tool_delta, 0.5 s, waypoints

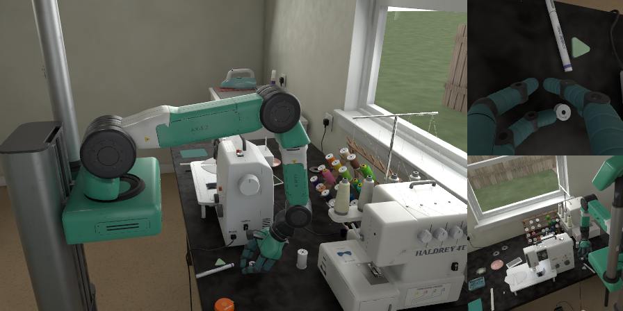R 49 773 950, -51 85 11, -22 -25 94, 5, tips 18 -15 147, 18 6 145, -18 48 147, -18 5 136. Camera 795, 0 40 92, 100 0 0

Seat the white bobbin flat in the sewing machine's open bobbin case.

R496500505500500500499t500500500i500500500m500495500r500500501
